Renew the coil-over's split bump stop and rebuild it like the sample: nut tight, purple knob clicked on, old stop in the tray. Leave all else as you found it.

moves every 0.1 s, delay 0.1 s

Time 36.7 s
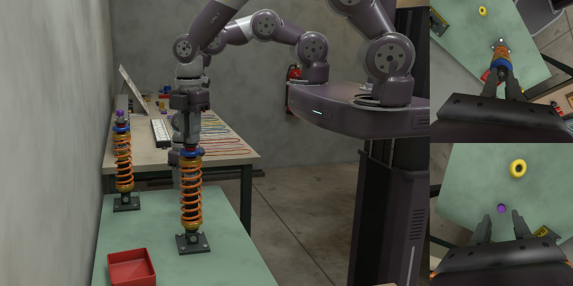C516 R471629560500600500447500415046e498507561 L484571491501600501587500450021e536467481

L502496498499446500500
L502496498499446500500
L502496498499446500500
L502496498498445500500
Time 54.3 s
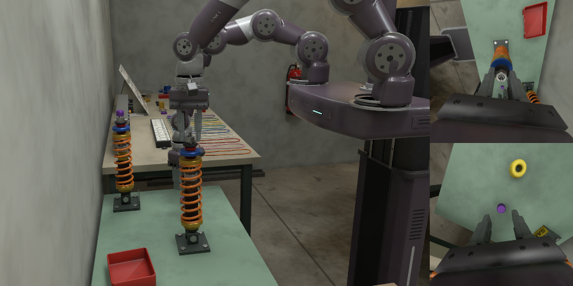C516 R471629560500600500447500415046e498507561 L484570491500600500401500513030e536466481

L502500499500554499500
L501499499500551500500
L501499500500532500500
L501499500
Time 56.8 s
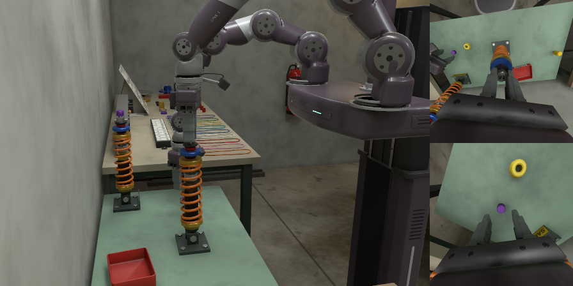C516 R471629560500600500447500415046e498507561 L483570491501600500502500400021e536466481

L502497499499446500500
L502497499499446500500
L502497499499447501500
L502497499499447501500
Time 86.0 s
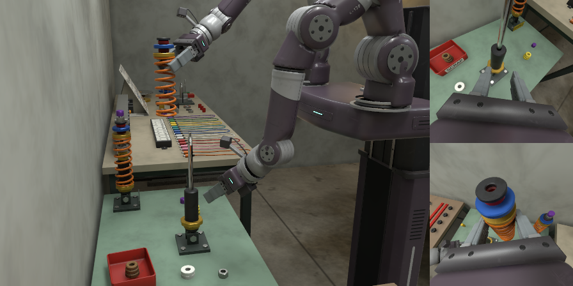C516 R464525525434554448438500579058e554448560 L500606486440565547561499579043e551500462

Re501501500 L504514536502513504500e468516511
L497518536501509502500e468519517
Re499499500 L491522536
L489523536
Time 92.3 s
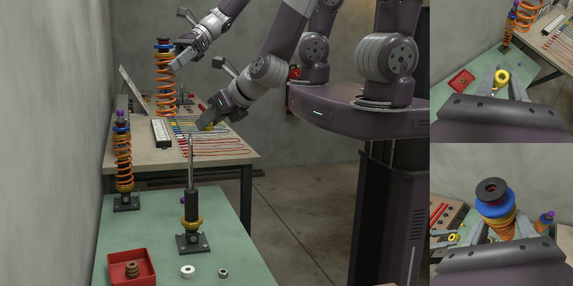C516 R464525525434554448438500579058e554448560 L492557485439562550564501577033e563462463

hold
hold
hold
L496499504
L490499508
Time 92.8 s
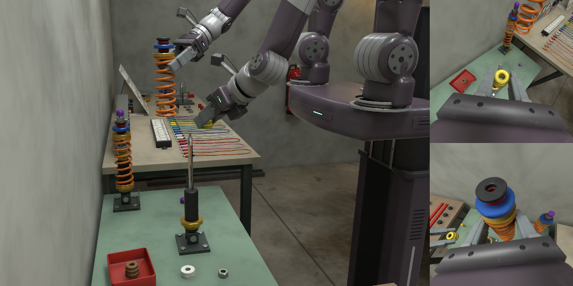C516 R464525525434554448438500579058e554448560 L492556484439562550564500577033e563461463

L484500512
L481501514
Re501501500 L482503513e483505505
L487506510e485507504
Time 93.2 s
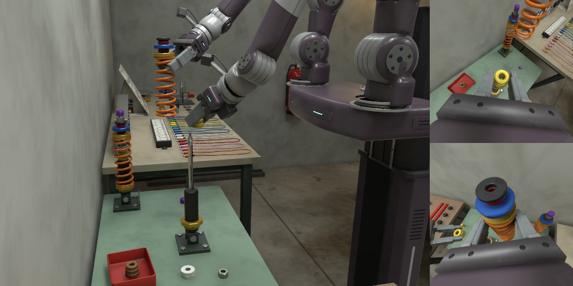C516 R464525525434554448438500579058e554448560 L485557488440562550564500577033e559463465

L494510506e489510502
Re499498500 L498514502e491512501
L501518500e490515499
L501522499e488516499
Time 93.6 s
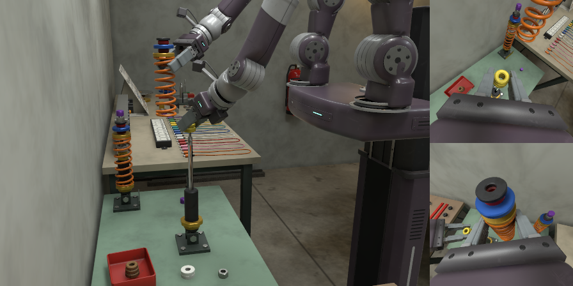C516 R464525526434554448438500579058e555448560 L481561491440562550564500577033e553466466

L501528499500499500500e485520498
Re502500500 L500538498e483528498
L499537498
L499536498
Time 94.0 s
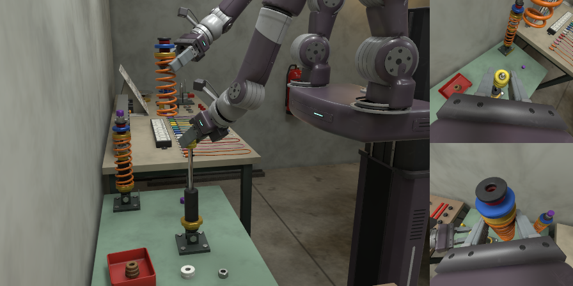C516 R465525526434554448438500579058e555449560 L482574492440562550564500577033e547475466

L499537498500500501500
L499537497
L499533497
L499528497
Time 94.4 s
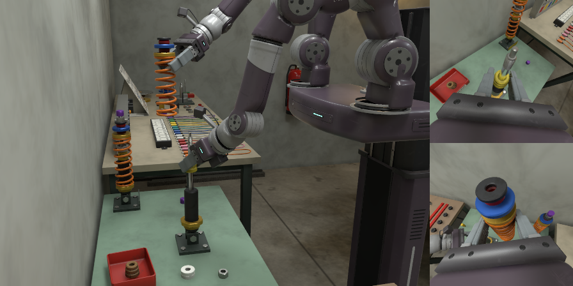C516 R465525526434554448438500579058e555449561 L482590492439562550564500577032e541489465

L499520497
L498512497
L498506497
L498503497
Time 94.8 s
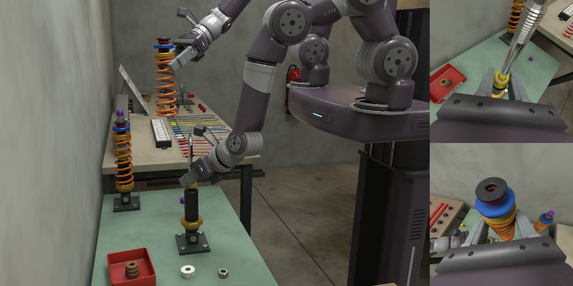C516 R464525526434554448438500579058e554449560 L482599492440562551564500577032e538497465

hold
L498500497499499501523
L498499497
hold
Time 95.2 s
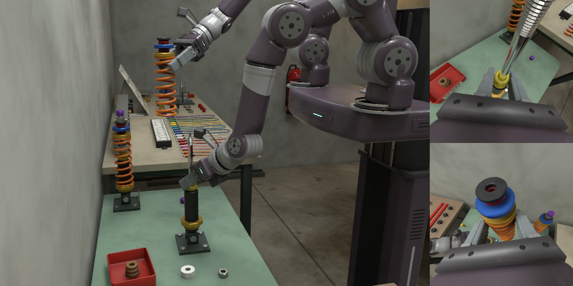C516 R464525526434554448438500579058e554449560 L482601492440562550564500577034e538498465

hold
L502498500500500500500
hold
hold
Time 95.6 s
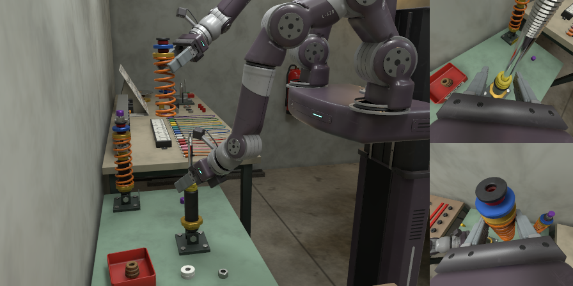C516 R464525525434554448438500579058e555449560 L481601491439562550563500577055e538498465

hold
Re495495499 L506494496
L511489492
L516487486
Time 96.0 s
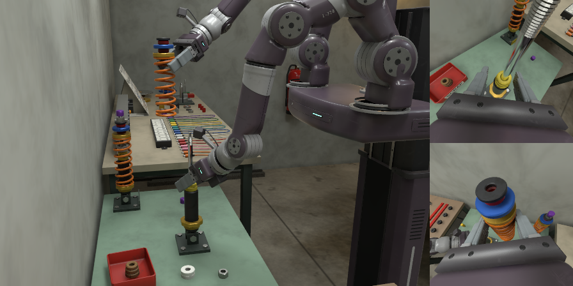C516 R464525525434554448438500579058e554448560 L482600491439562550563500577055e538497464

L520490480
L517498475500499500500
L513510471500498500500
L508523467500497500500
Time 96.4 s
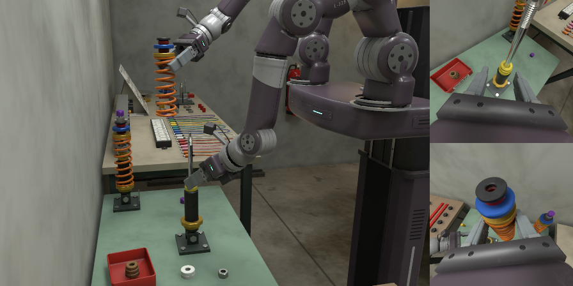C516 R464525526434554448438500579058e553447560 L489596482439562549563501578055e541493458

L505532464500496500500
L504536463500495500500
L504535463500495500500
L504534464499495500500
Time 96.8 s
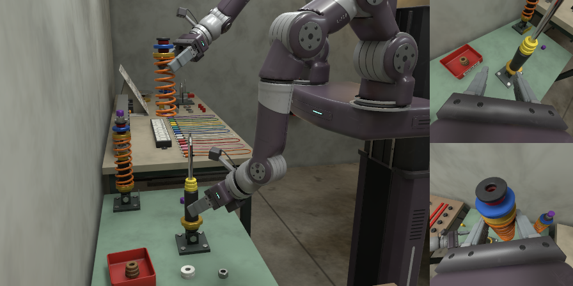C516 R464525525434554448438500579058e553447560 L491609468436561547559500581055e541505446

L504534467499494500500
L503532473499494500500
L502528480499495500500
L501523488499496500500
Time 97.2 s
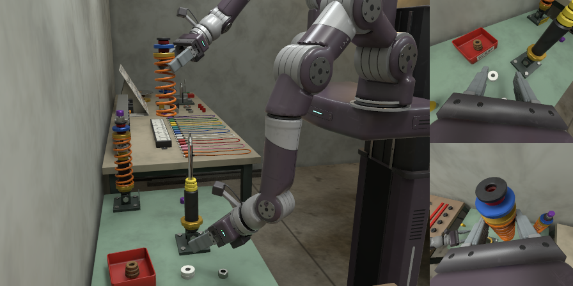C516 R464525525434554448438500579058e554447560 L492624454433561542553500585055e543520437

L500518494499497500500
L501512498
L501507500
L501502501500499500500
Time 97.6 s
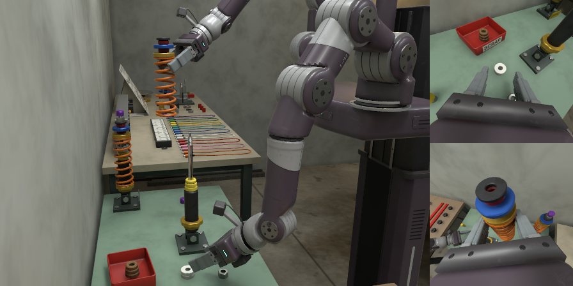C516 R464525525434554448438500579058e554447560 L492632451431561539550500587055e543528436

hold
L501499500
hold
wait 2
L497503502
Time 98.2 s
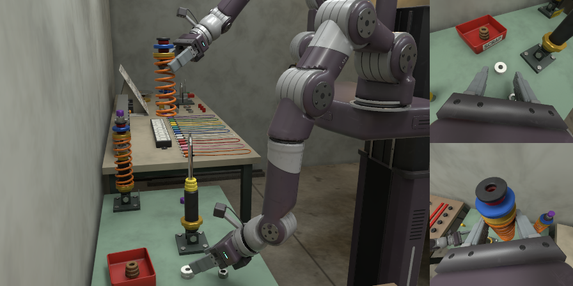C516 R464525525434554448438500579058e554447560 L492633451431561538549500587055e543529436

L492508505
L487512507
L485514508
L486514508
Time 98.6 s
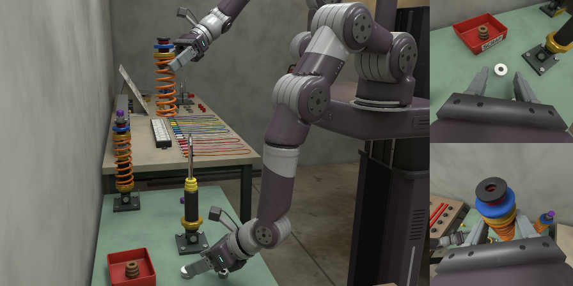C516 R464525525434554448438500579058e554447560 L489637452431561539549500587055e542533438

L487512507
L491507506
L496504504
L499501502
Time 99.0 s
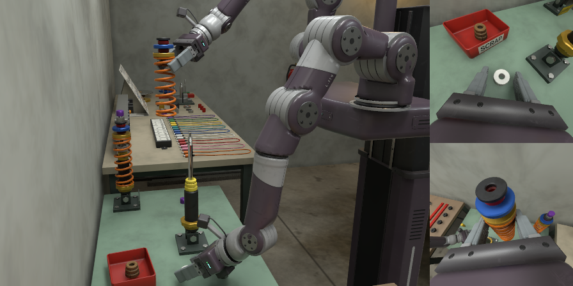C516 R464525525434554448438500579058e554447560 L483642455431561539549500587055e540539442

hold
L500499500
L500499500500500500460
L501499500500500500460
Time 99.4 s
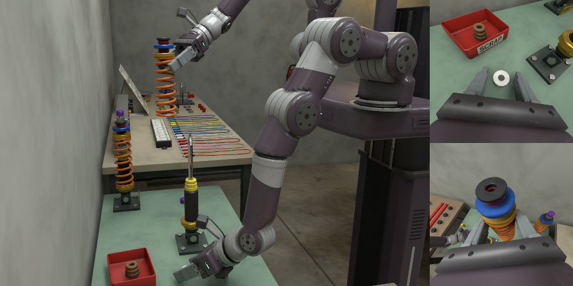C516 R464525525434554448438500579058e554447560 L482643456431561538549500587053e539540442

L501499500499500500462
L501499500
L501499500500500500500
hold
hold
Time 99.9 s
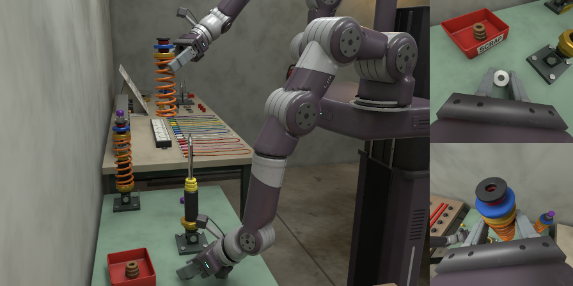C516 R464525525434554448438500579058e554447560 L482643456431562538549500587032e539540442

L501492500
L501483501
L502473502
L504465505500501500500
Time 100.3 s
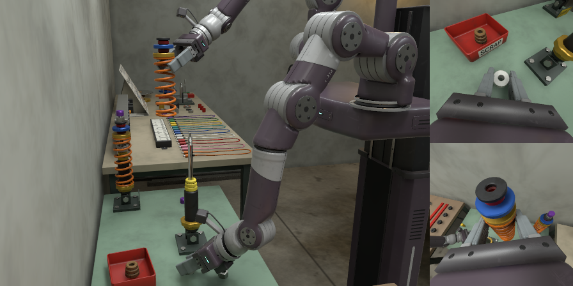C516 R464525525434554448438500579058e554447560 L483638456431562538549501587032e539536442

L506458509500503500500
L508455512501504500500
L509453515501504500500
L511451518
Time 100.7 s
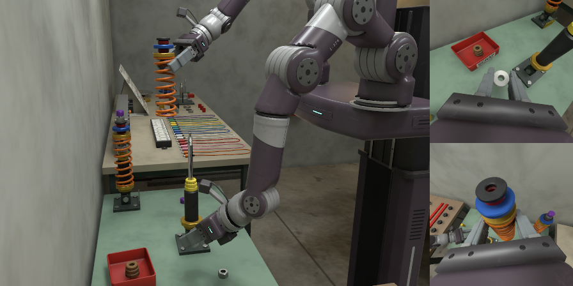C516 R464525525434554448438500579058e553447560 L485621459433562540551501586032e539519443

L512450519501504501500
L512450518501504501500
L512450518501504500500
L512450519501504500500
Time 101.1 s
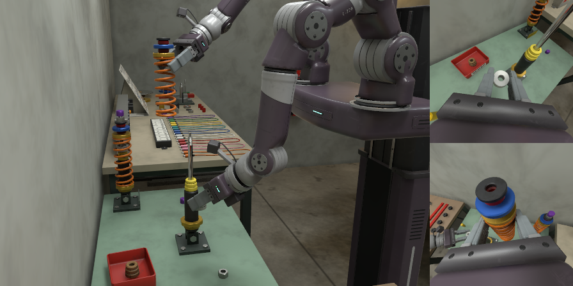C516 R464525525434554448438500579058e553447560 L490600466434562543555501584032e543499448

L511450518501504500500
L511451518501504500500
L510452518500504500500
L508455517500504500500
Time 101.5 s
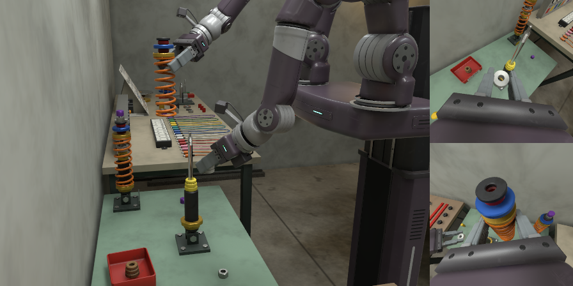C516 R464525525434554448438500579058e553447560 L494579474436562546559501581032e551479454

L503460516501504500500
L499465515501504500500
L494470513
L492475511501502500500
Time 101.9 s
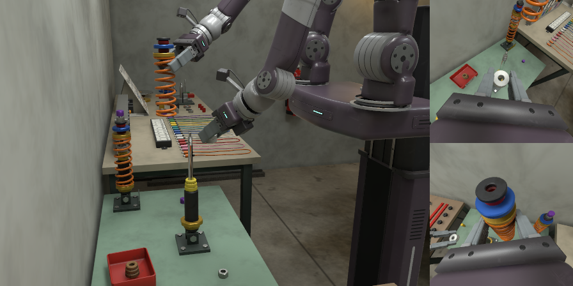C516 R464525525434554448438500579058e553447560 L494563480439562548562501578032e559465460

L493482508
L496489505
hold
hold
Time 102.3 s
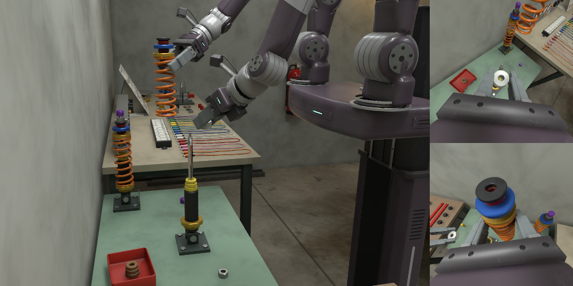C516 R464525525434554448438500579058e553447560 L491556483439562550563500577032e561460462

L501498500
hold
hold
hold
L497500504
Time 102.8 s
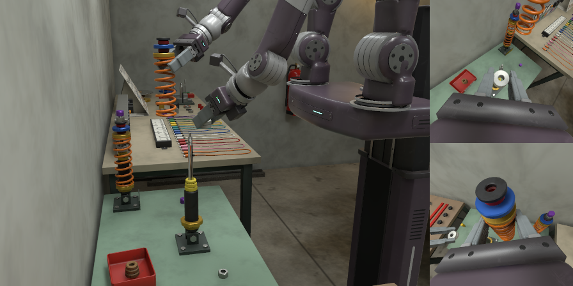C516 R464525525434554448438500579058e553447560 L491556483439562550563500577032e561460462

L491500509
L485500514
L482501517
L484504515
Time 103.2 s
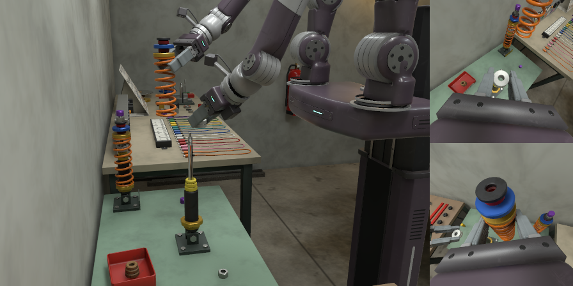C516 R464525525434554448438500579058e553447560 L487557486439562550563500577032e558461464

L489508511
L495512506
L499515502
L500519499500500501500
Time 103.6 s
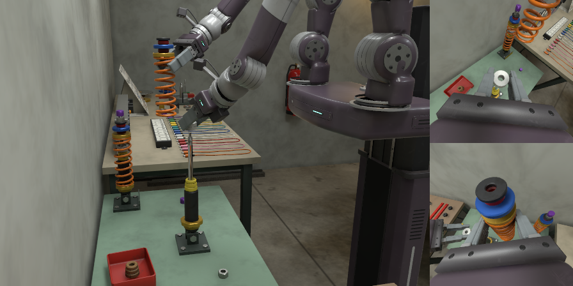C516 R464525526434554448438500579058e553447560 L482560492439562550563500577032e554465466

L501523499
L501528499
L500536499
L500536499
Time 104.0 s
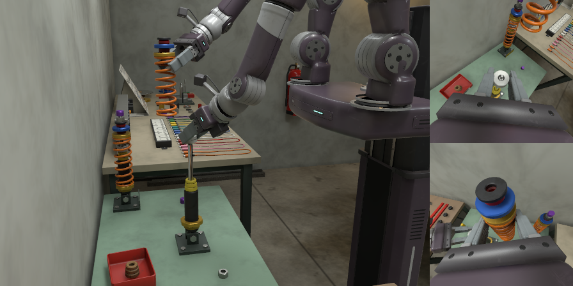C516 R465525526434554448438500579058e553447560 L482570492439562550564500577032e548473466

L500536499
L500533499
L500528499
L500520499
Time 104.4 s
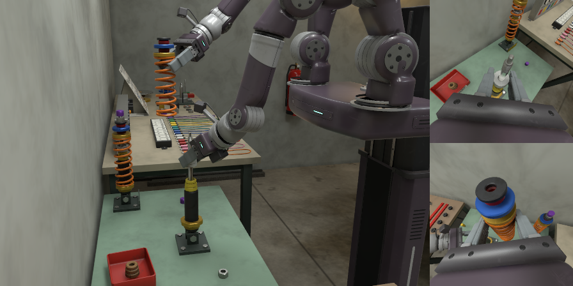C516 R464525526434554448438500579058e553447560 L482586492439561550564500577032e542486465

L500513498
L500507498
L500503498
hold
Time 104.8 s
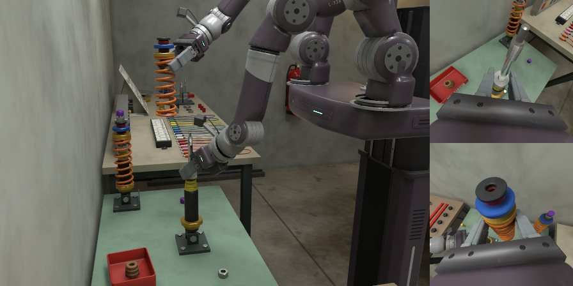C516 R464525526434554448438500579058e553447560 L482593492439562550564500577032e540492465

L500500499499499500524
hold
L501499499500500500500
hold
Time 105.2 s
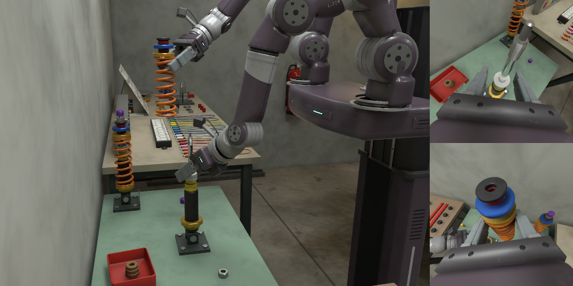C516 R464525525434554448438500579058e553447560 L481594492439562549563500578056e540492465

hold
hold
hold
hold
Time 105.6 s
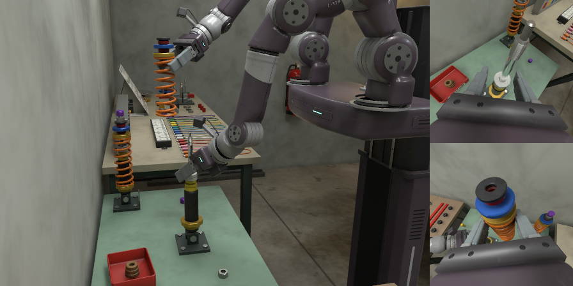C516 R464525526434554448438500579058e554447560 L482594491439562550563500577056e540492465

L506494496
L512488492
L518483487
L520482483
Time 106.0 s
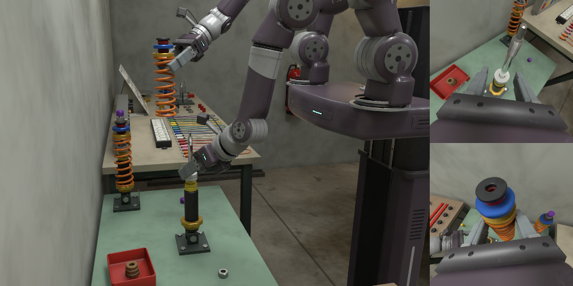C516 R464525526434554448438500579058e553447560 L485591489439562550563500577056e541489464

L519486483498504500500
R502497499 L517492483495507499490
R504498493500498500500 L513499484491511498500
R508498485500496501500 L510505485489514497500
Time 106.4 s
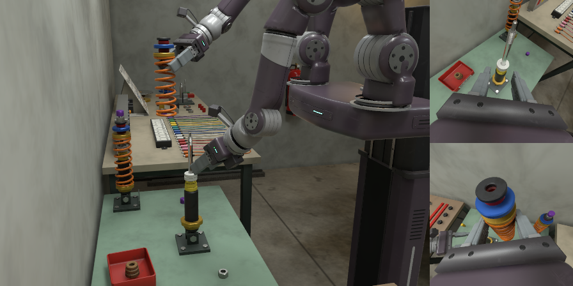C516 R465525525434554448438500578058e554447560 L492586482443565550568504573046e546483458

R513497475500493501500 L510507485488515497500
R516497468500491500500 L510507484488515497500
R519498465499490500500 L510507484488515497500
R520498465499490501500 L510507484488515497500
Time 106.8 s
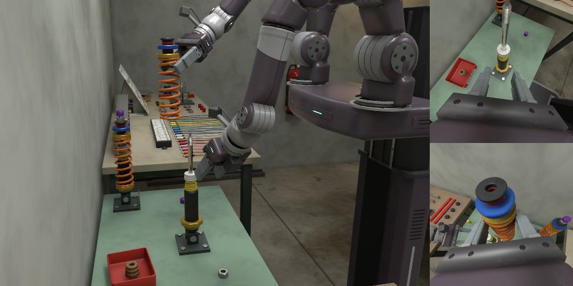C516 R469525514440555442430500571058e554447558 L496589475457575550583512555046e545480455

R521497467499490501500 L509507484488515498500
R522498468500490500500 L509507484488515498500
R523499469500490500500 L509507484488516497500
R521502471499491501500 L509507484488515497500
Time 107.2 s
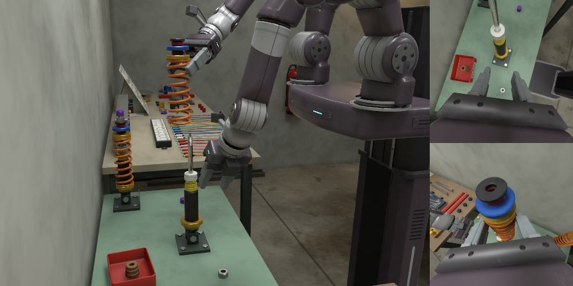C516 R478525499449555434421500561058e555447556 L499592468470585544593516532046e543479452

R516511479499493501500 L509508484488515497500
R512522488499495500500 L509509485488515497500
R507532495 L508512487488515497500
R503537500 L506515489488515497500
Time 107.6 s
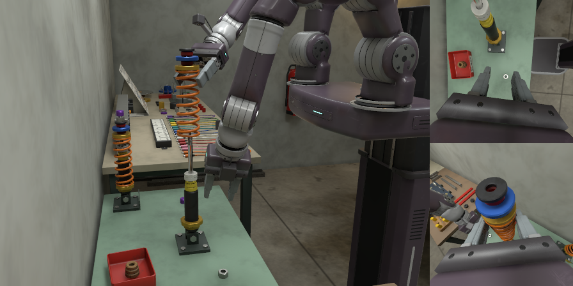C516 R483532490455554429415500553058e553450553 L502596461483593534599516507046e540478451

R502540502 L505518491488515498500
R502541502 L505522492488515498500
R503540502 L505525493488515497500
R503540502 L504528494488515497500
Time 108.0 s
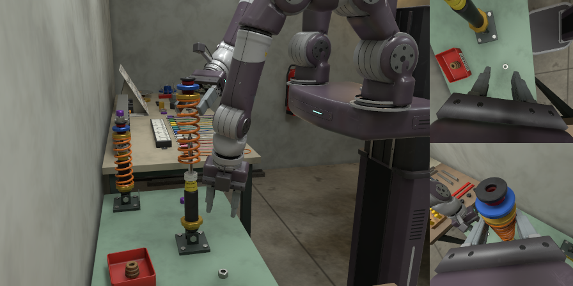C516 R483550490455554429415500553058e545460549 L504605457493598520598511481046e534482452

R503539502 L503530496488515498500
R502537502 L502532497488514498500
R502532502 L502533498490512498500
R502527502 L502533499493509499500
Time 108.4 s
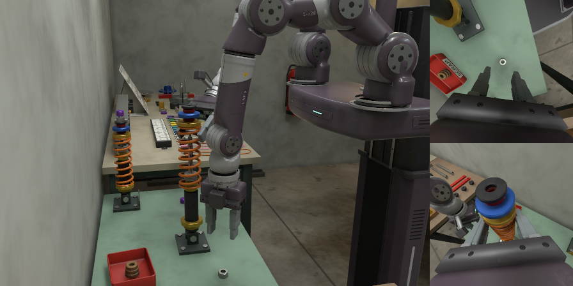C516 R483567490455554429415500553058e537472545 L505619455499600504591502459046e525492456

R503524502 L502531499
R503523502e483517493 L501528500
R502522501e486518494 L501521500e496515500
R501521501 L501514500
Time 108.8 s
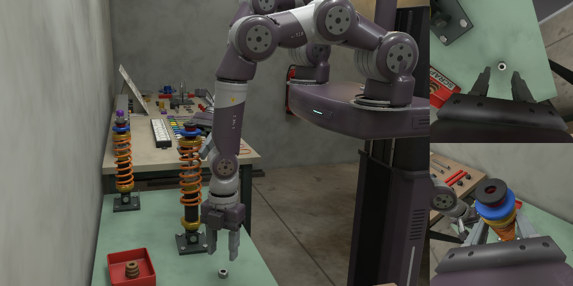C516 R483578490455554429415500553058e531481542 L505632455500600500589500454046e520505458

R502519501 L501506500
R502515502
R502513501
R502509501
